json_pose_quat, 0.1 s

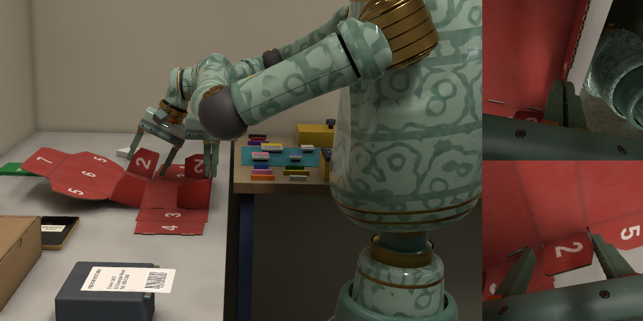R 576 -189 842, 43 4 -90, 90 10 43, 74. L 407 -71 863, 1 -1 -100, -99 -11 -1, 2. Base. Camera 206 1373 1260, 9 -96 -25, -99 -10 2
{"right": {"position": [0.576, -0.189, 0.842], "rotation": [0.152, 0.651, 0.725, 0.163], "gripper": 0.074}, "left": {"position": [0.407, -0.071, 0.863], "rotation": [0.001, -0.747, 0.665, -0.007], "gripper": 0.002}, "base": [0.000, 0.000, 0.000]}

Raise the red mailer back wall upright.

{"right": {"position": [0.560, -0.191, 0.849], "rotation": [0.162, 0.646, 0.725, 0.179], "gripper": 0.078}, "left": {"position": [0.406, -0.070, 0.847], "rotation": [-0.004, -0.750, 0.661, 0.000], "gripper": 0.000}}
